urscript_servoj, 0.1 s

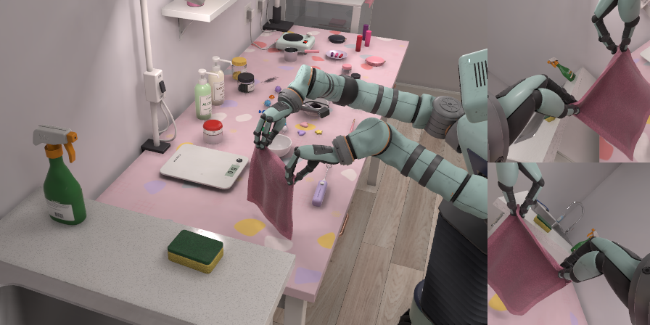R joints 116 67 -51 80 86 -64 41, 796 -189 212, 47 17 -87, 82 30 50, 1, tips 11 29 105, 17 43 106, 4 42 107. L joints 135 39 -72 65 75 -63 65, 796 -42 210, 47 -17 -87, -82 30 -49, 0, tips 13 -31 106, 19 -42 105, 2 -40 106. Torso joints 15. Camera 1295 818 917, -34 -76 -56, -92 40 1
servoj([2.0233, 1.1680, -0.8843, 1.3884, 1.5064, -1.1087, 0.7162]) # right
rq_move(252) # right
set_thumb([0.011, 0.029, 0.105]) # right
set_index([0.017, 0.043, 0.106]) # right
set_middle([0.004, 0.042, 0.107]) # right
servoj([2.3562, 0.6784, -1.2651, 1.1401, 1.3104, -1.0985, 1.1422]) # left
rq_move(255) # left
set_thumb([0.013, -0.031, 0.106]) # left
set_index([0.019, -0.042, 0.105]) # left
set_middle([0.002, -0.040, 0.106]) # left
set_torso([0.015])

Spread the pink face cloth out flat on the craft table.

rq_move(255) # right
set_thumb([0.014, 0.044, 0.101]) # right
set_index([0.016, 0.034, 0.102]) # right
set_middle([0.004, 0.036, 0.104]) # right
set_thumb([0.013, -0.047, 0.100]) # left
set_index([0.017, -0.034, 0.102]) # left
set_middle([0.004, -0.034, 0.103]) # left
